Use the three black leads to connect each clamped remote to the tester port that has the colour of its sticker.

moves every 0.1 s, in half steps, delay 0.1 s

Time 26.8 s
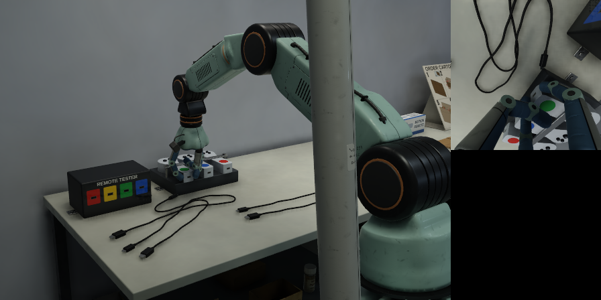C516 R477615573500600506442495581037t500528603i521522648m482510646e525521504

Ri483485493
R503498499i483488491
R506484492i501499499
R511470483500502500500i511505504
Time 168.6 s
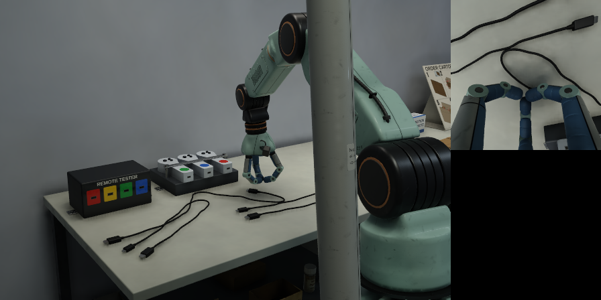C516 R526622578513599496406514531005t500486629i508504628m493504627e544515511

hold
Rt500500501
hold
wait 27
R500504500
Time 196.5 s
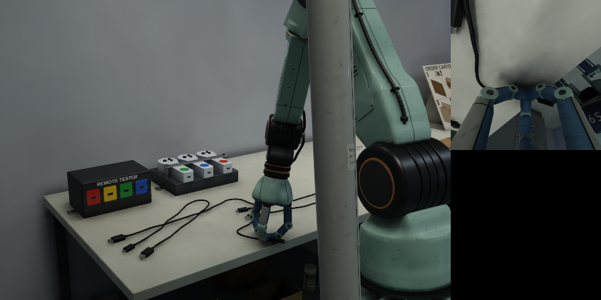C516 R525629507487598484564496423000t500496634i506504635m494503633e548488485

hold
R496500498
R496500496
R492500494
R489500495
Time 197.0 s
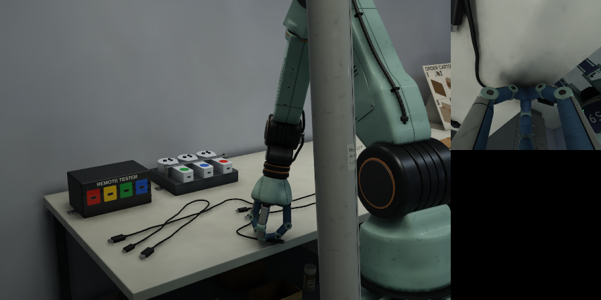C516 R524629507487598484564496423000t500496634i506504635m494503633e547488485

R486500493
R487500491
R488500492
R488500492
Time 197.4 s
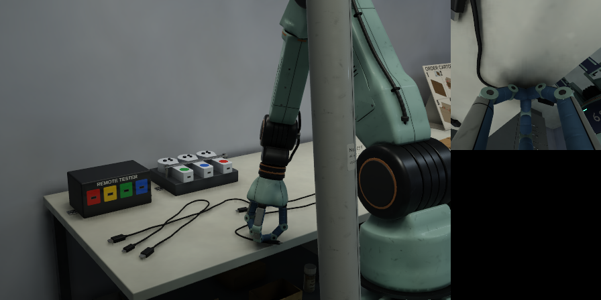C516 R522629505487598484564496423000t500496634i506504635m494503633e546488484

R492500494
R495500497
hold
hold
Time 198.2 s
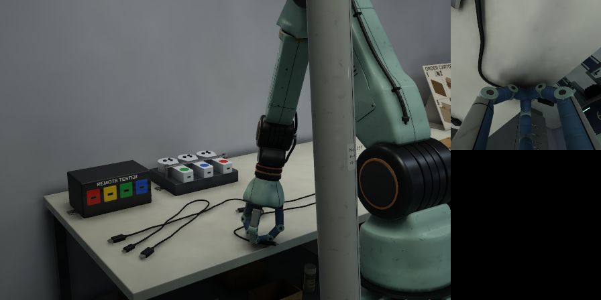C516 R520629504487598484564496423000t500496634i506504635m494503633e545488483

Rt500486499i510506498m490506500
Ri512507500m489508501
Ri508505502m492505502
hold
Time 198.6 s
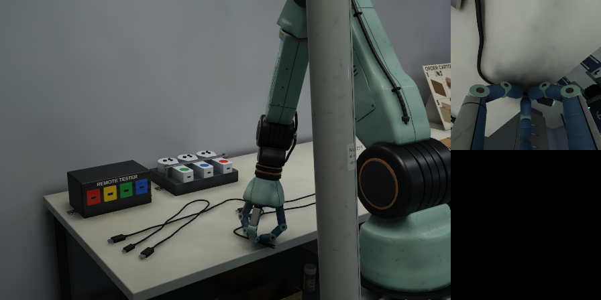C516 R520629504487598484564496423014t500484632i513507632m487507632e545488483

hold
hold
hold
R500498500
hold
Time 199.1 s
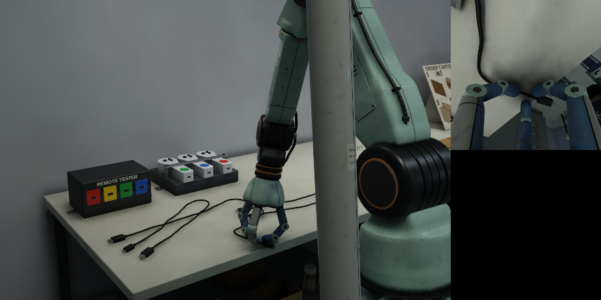C516 R520629504487598484564496423021t500481633i516509633m484509632e545488483

hold
hold
hold
hold
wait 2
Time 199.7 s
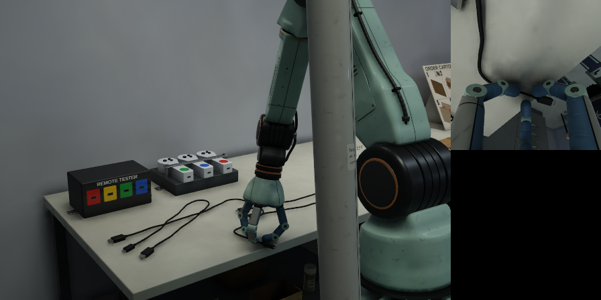C516 R520629504486598484564496423021t500481633i516509633m484509632e545488483

R500494500
R499486502
R499480502498494499500
R500478500498488495500
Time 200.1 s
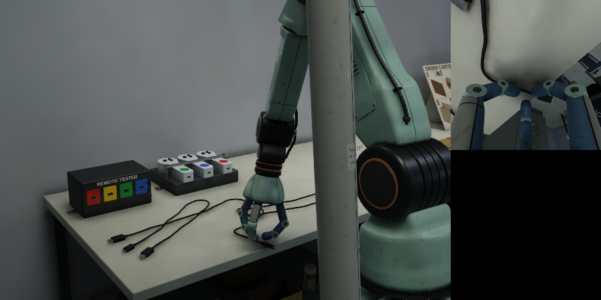C516 R520627504487598484564496423021t500481633i516509633m484509632e546487482

R501476498500480491500
R501476498498476490500
R504476497497476487500
R504478496499478488500
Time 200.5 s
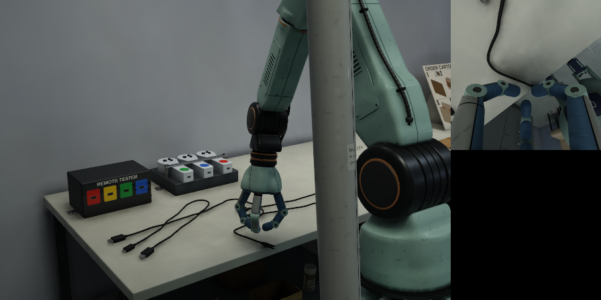C516 R520621504496598481575490434021t500481633i516509633m484509632e546485478

R502482496499484493500
R504488497499490497500
R503494499
hold
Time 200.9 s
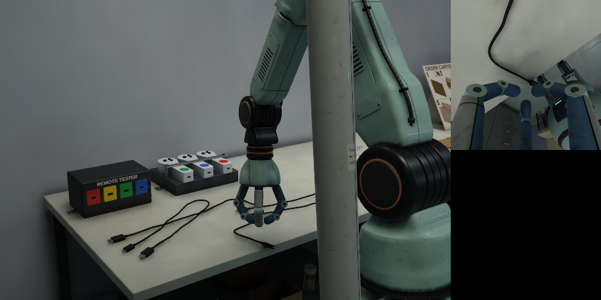C516 R521618503502598481581487442021t500481633i516509633m484509632e546483476

hold
Rt500504505i493496504m509494503
Rt500517504m507496504
Rt500523494i495497504m505497504
Rt500529480i501501506m498501506
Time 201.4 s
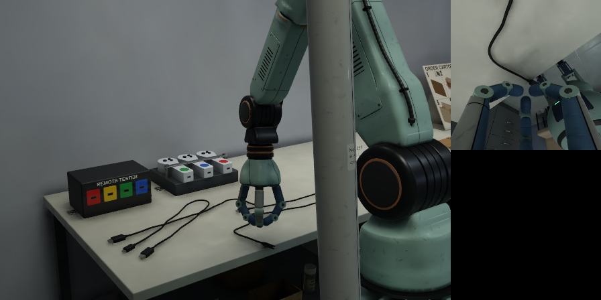C516 R521618503502598481581487442006t500491637i511506637m490506636e547483476

Rt500527475i504502506m496502506
Rt500524474i505502506m496502506
Rt500514483i505503505m495503506
hold
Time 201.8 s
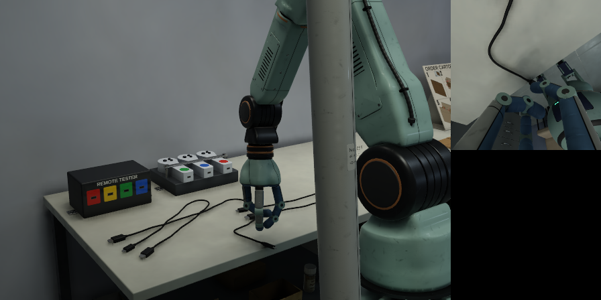C516 R521618503502598481581487442023t500524609i516509644m485509643e547483476

Rt500503496i502501502
hold
hold
R506502496499502502500
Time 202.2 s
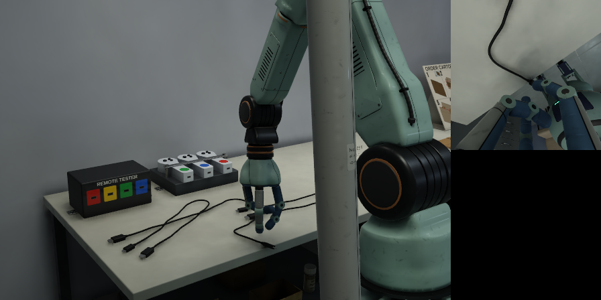C516 R521618503502598481581487442031t500528603i518511647m482510647e547483476

R513504496496502504500
R519508494493504510500
R519512494489506517500
R518512496489508521500
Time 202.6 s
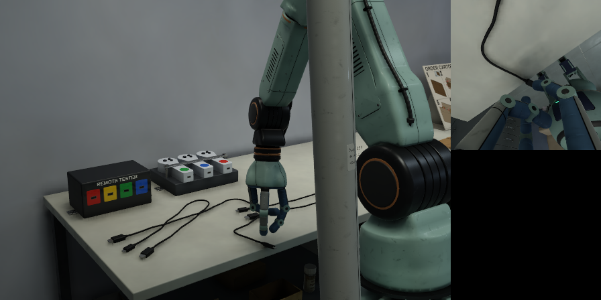C516 R524619502496597477580489441031t500529602i518511647m482510647e548483477

R517512497488508523500
R513512497488508523500
R508512497488508523500
R504518496491506518500
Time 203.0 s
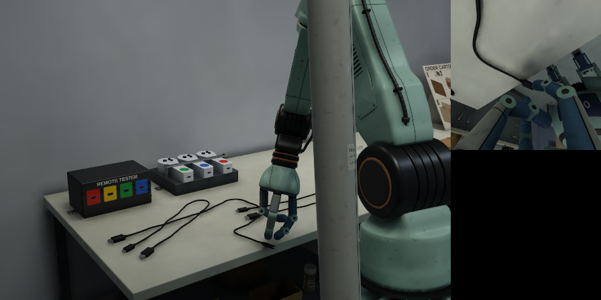C516 R527622501478592469577497437031t500529602i518511647m482510647e552485482

R500520496495504511500
R496520496
R495514497
R496508498500500500500
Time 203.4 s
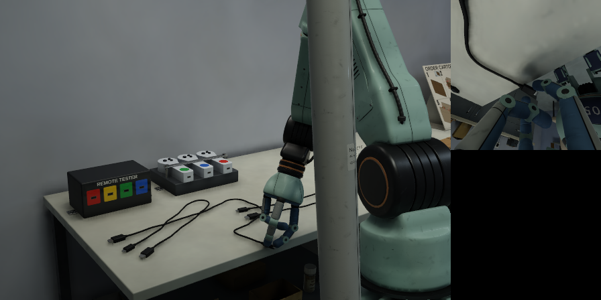C516 R526626500471589466576500435031t500528603i518511647m482510647e553489488

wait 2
Ri499499500
hold
R498502499497500501500
R497502501495500502500i500499499
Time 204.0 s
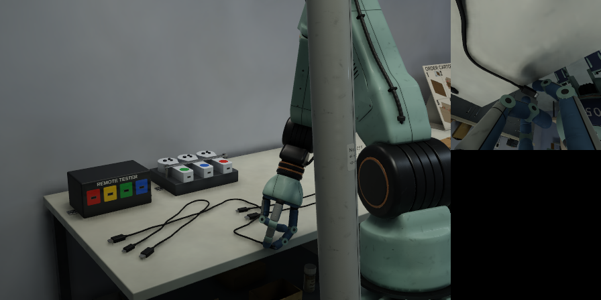C516 R526626500471589466576500435031t500529602i518511647m482510647e552490489

R497504501494500504500
R497504501496500504500i501499499
hold
Ri502498501
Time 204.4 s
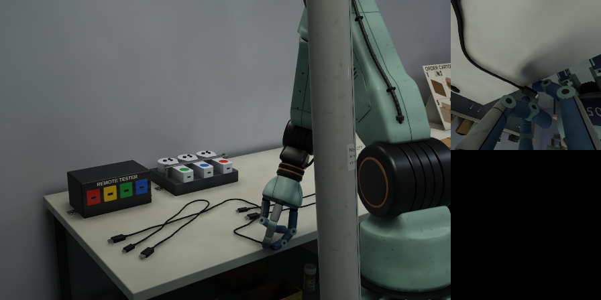C516 R526627499469587462576499435031t500529602i518511646m482510647e552491491

Ri502497501
Ri502496502
R500502500
R503502499498500499500i500495500
R504502497
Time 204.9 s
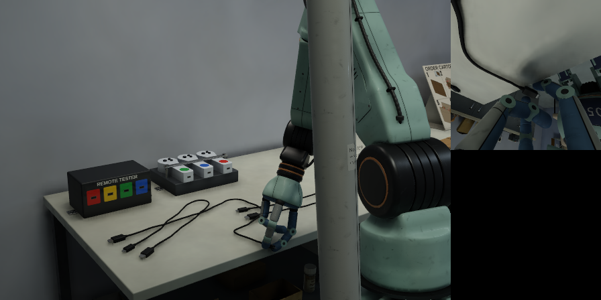C516 R525627499469587462576499435032t500528603i519511648m482510647e552491491

Ri498497497
R501502498500498500500i498499496
Ri498501496
Ri499504498
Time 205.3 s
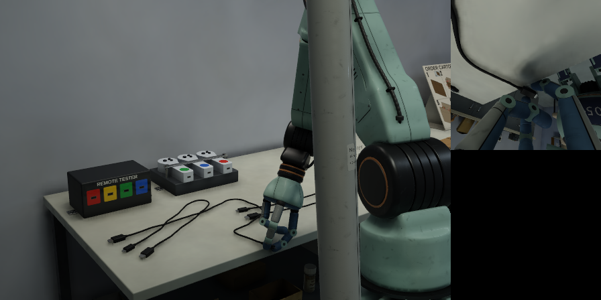C516 R526627499469587462576498435030t500529602i518508646m482510647e552492492

Ri501506501
Ri502502503
Ri495496503m506496500
hold
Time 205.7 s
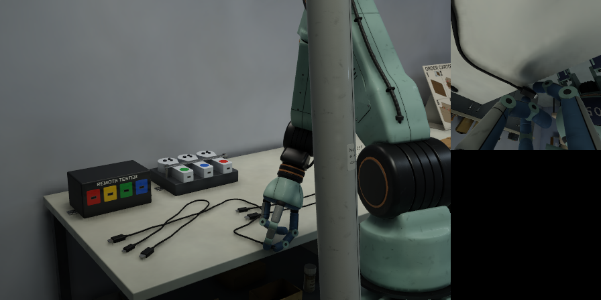C516 R526627499469587461576498435031t500528603i517513645m482510647e552492492

Ri494495500
hold
Ri497497499m504499499
Ri496497498m505499498
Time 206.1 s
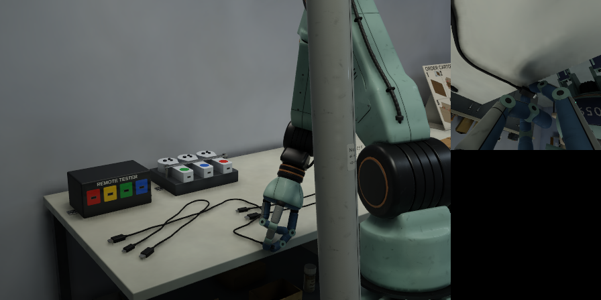C516 R526627499469587461576498435023t500529602i513508647m486507647e552492492

Ri495497498m507500498
Ri494497497m508500497
Ri492497496
Ri491497496m508500497
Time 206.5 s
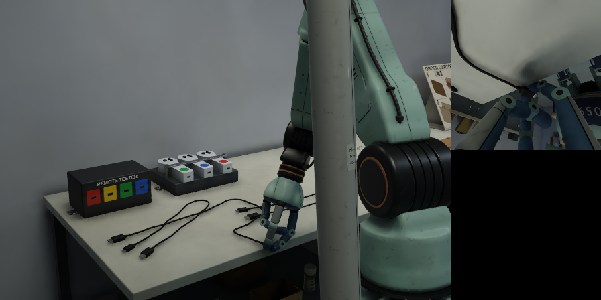C516 R526627499469587461576498435022t500529602i513507647m488507647e552492492

hold
hold
R501498498
R504494497
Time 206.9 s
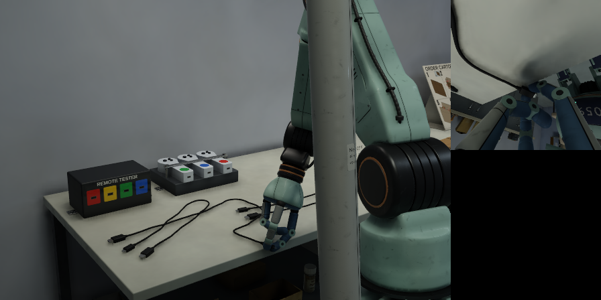C516 R526627499469587461576498435022t500528603i513507647m488507647e552492492

R504486497
R503478499
R510474507500494500500
R518472518500488500500
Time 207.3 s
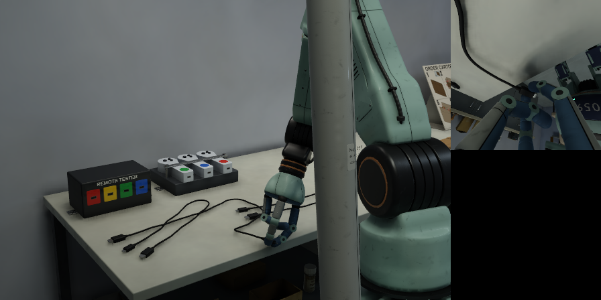C516 R527624499470587461577498436022t500529602i513506647m488507647e553490489

R528466532500478500500
R537460541498470499500
R541464552501462498500
R537474555504456497500
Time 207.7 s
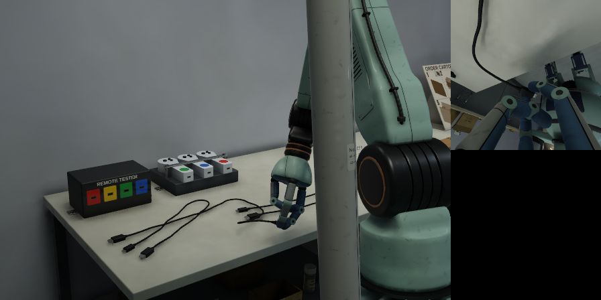C516 R534616506477587456587498451021t500528603i513506647m488507647e556488487

R533482555505454498500
R529490553507456499500
R528494552508456497500
R526496551510454498500
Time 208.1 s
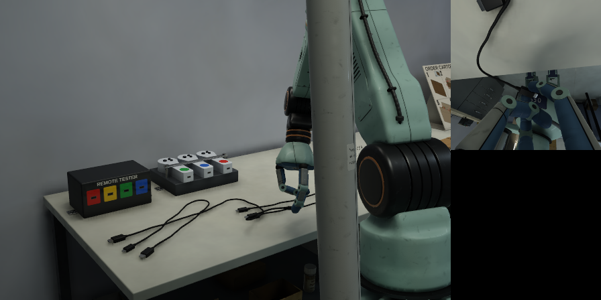C516 R542612518493589455599499483022t500529602i513506647m488507647e556490490

R523498552511456501500
R523498552513456502500
R521498551513456502500
R519498550513456502500
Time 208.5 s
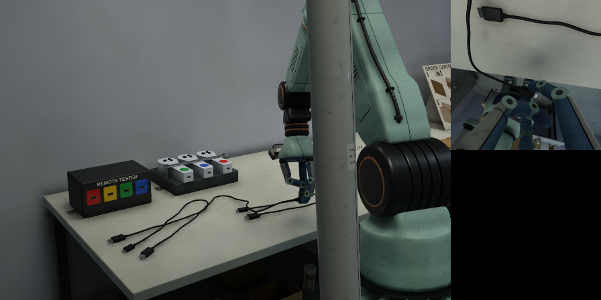C516 R547612530507593463598500518021t500528603i513506647m488507647e555492493

R518496549512456504500
R516496548511456505500
R514498543511458505500
R511496544510456507500
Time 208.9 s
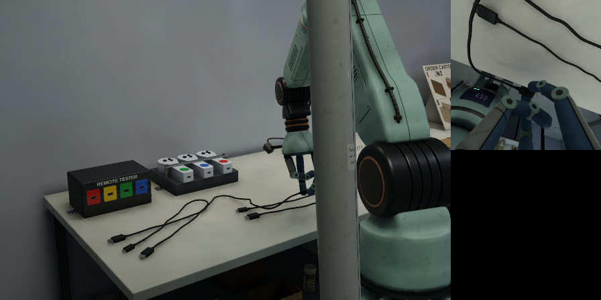C516 R551611541514596474587500549022t500529602i513506647m488507647e555493494

R508496542510456507500
R506498541508456506500
R501498538507456508500
R496498538506456510500
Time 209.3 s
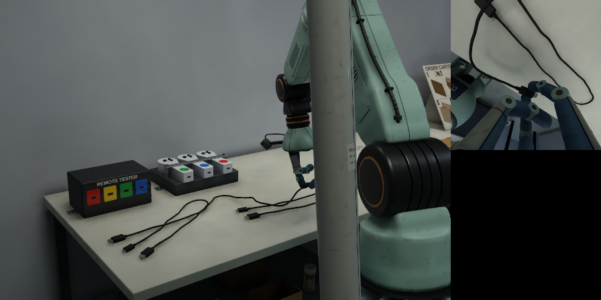C516 R553611551516598485566501575022t500529602i513506647m488507647e556493495

R492498538506456510500
R488500537506456510500
R484502532504456509500
R478500529503456508500
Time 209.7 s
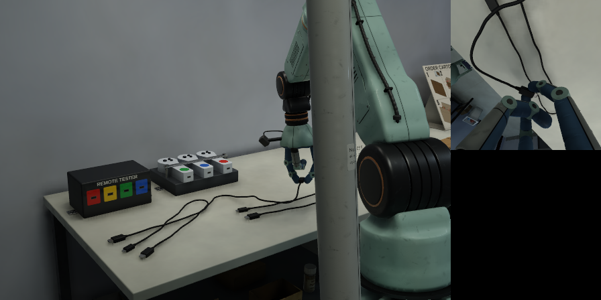C516 R551611559512599494537501593021t500529602i513506647m488507647e556494496

R475500528501456507500
R471502526500454509500
R469504522500456509500
R466504523501456507500
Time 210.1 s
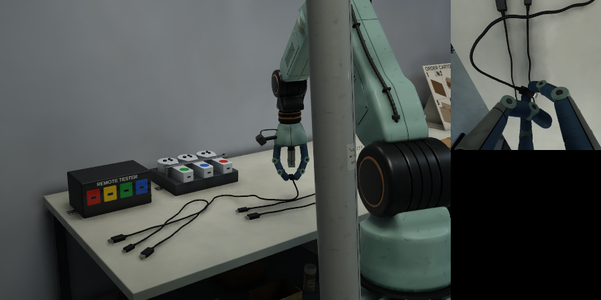C516 R545611566507600498503502600022t500529602i513506647m488507647e555496498

R461504523499456506500
R452504525499454506500
R438508529500456504500
R426510532499460502500
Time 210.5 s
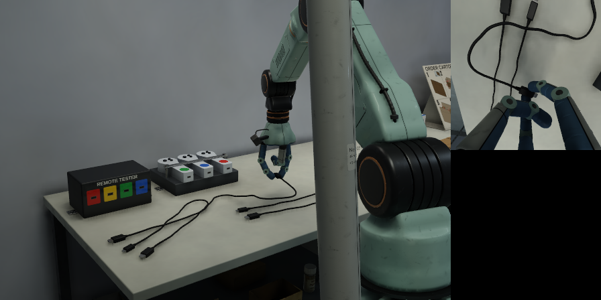C516 R535612571503600499469502595021t500528603i513505647m488507647e552500501

R417512536499466502500
R416512543499472502500
R430512550502482501500
R443510554
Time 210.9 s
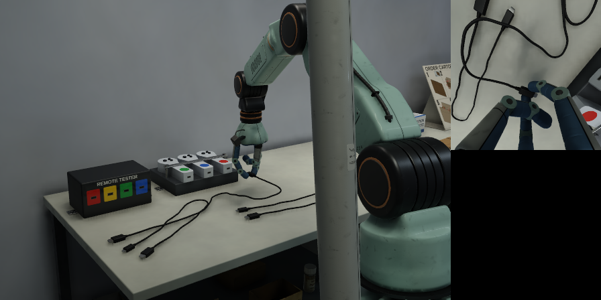C516 R517614580503600498447503585021t500529602i513505647m488507647e544511507

R460506549
R477504537
R488502519
R497502505
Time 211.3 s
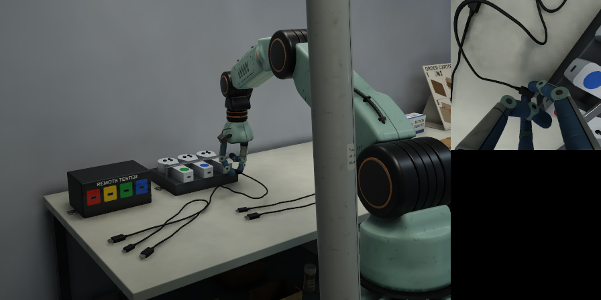C516 R509616589503600499446502584021t500528603i513505647m488507647e540524514

R500500500
hold
hold
hold
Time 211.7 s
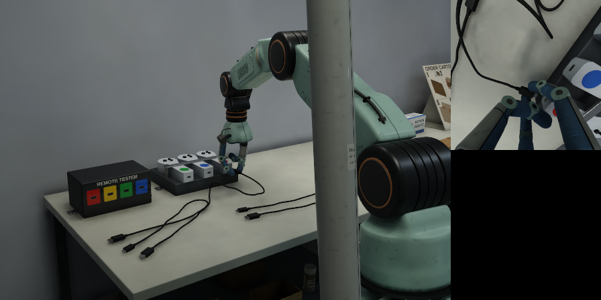C516 R509616589503600499446502584021t500529602i513505647m488507647e539525514

hold
hold
hold
hold
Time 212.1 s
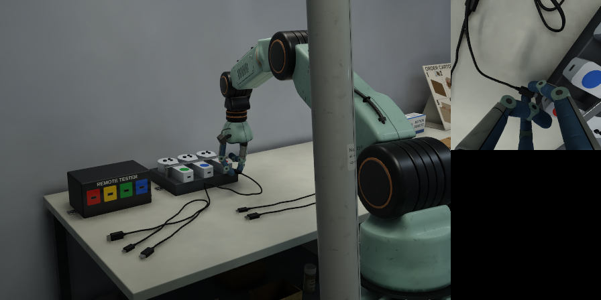C516 R509616589503600500446502584021t500529602i513505647m488507647e539525514

hold
R500500500498500499500
hold
R499500502500502500500
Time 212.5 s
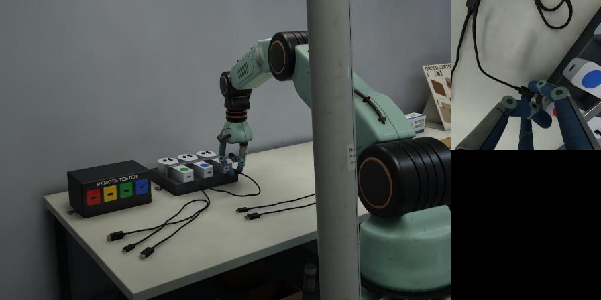C516 R509616589503600499446503584021t500528603i513505647m488507647e539525514

R498500504
R496502504498504499500
R496502504496508498500
R495500506496510498500
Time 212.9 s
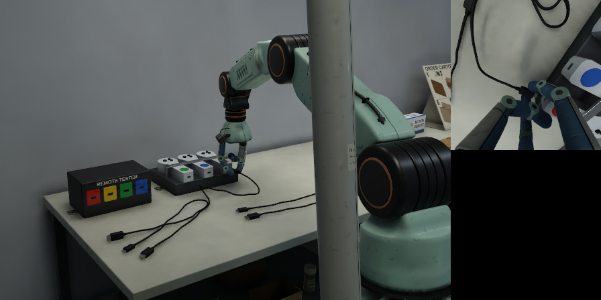C516 R508616590504600498448504586021t500529602i513505647m488507647e539527515

R494500508495510497500
R494502508495510497500
R494502508498508499500
R494502508
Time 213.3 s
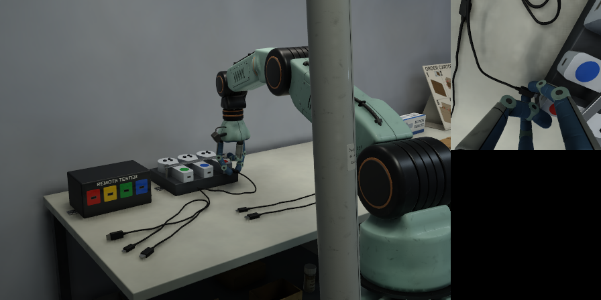C516 R507616592505600494455507589021t500528603i513505647m488507647e538533517

R495500506
R496500504
hold
hold
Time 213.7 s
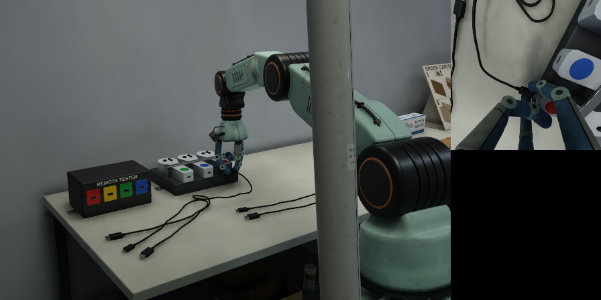C516 R506616593505600495456507589021t500529602i513505647m488507647e538537518

hold
hold
hold
hold
R499500502
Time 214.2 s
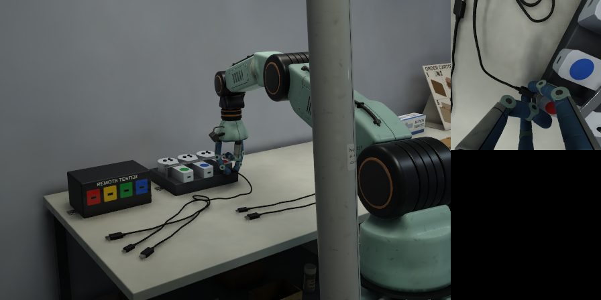C516 R506616593505600495456507589021t500529602i513505647m488507647e538537518

hold
R496500503498500499500
R496498503
R498500504
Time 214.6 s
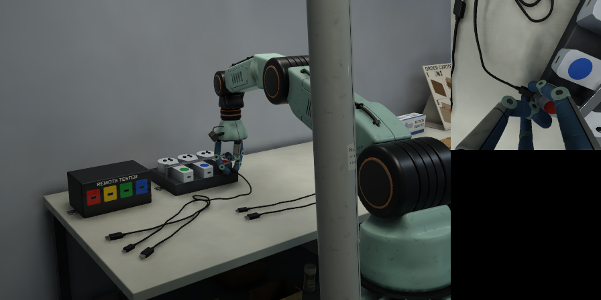C516 R506616593505600494456508589021t500529602i513505647m488507647e537538519

R498500504
R497500505
R496500504
hold
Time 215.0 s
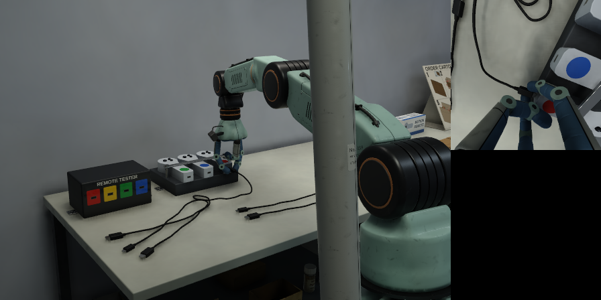C516 R505616594505600494456508589021t500529602i512503646m488506647e537541519

hold
hold
R499500502
Ri496505501m504500500
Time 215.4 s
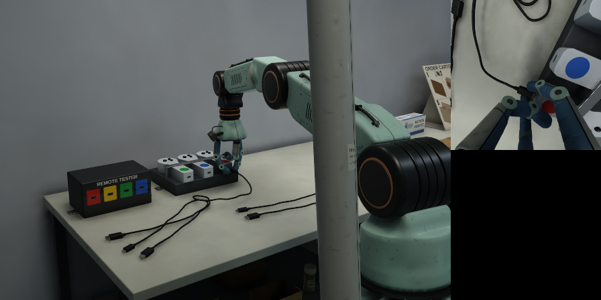C516 R505616594505600494456508589020t500528603i512503646m488506647e537541519

Ri494508501m506499500
Ri492510500m508499498
Ri489509498m510498497
Ri487507495m511498494
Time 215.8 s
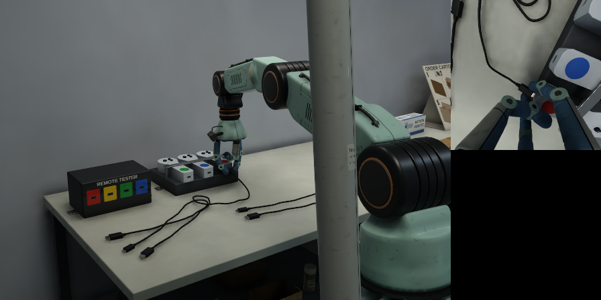C516 R505616594505600494456508589022t500529602i513507649m488506648e537541519

Ri485505493m512498493
hold
hold
Ri495496498m501501500
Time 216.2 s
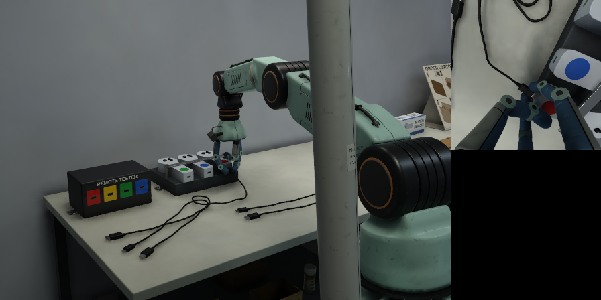C516 R505617594505600494456508589021t500529602i513508648m489505647e537541519

Ri493495497m502502500
Ri490494495m503503500
Ri487495494m506503499
Ri486498494m509502497
